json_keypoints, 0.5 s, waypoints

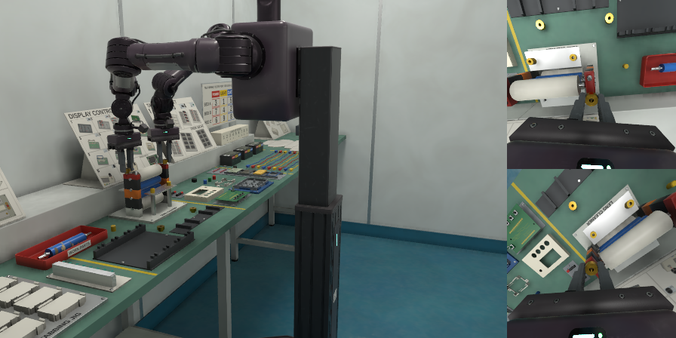R 516 -109 182, 0 0 -100, 57 82 0, 22. L 555 69 182, 0 0 -100, 18 98 0, 22. Base. Camera -420 1302 525, 37 -90 -22, -93 -38 -1
{"right": {"points": [515.5, -108.9, 301.6, 503.5, -126.2, 181.6, 527.8, -91.7, 181.6]}, "left": {"points": [554.8, 68.5, 301.8, 558.5, 89.4, 181.8, 550.9, 48.0, 181.7]}, "base": [0.0, 0.0, 0.000]}

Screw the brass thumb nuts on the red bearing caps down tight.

{"right": {"points": [515.8, -108.7, 300.8, 499.6, -107.6, 180.8, 531.6, -110.4, 180.8]}, "left": {"points": [554.8, 68.3, 301.0, 569.8, 74.0, 181.0, 539.6, 63.0, 181.0]}, "base": [0.2, 0.0, 0.000]}
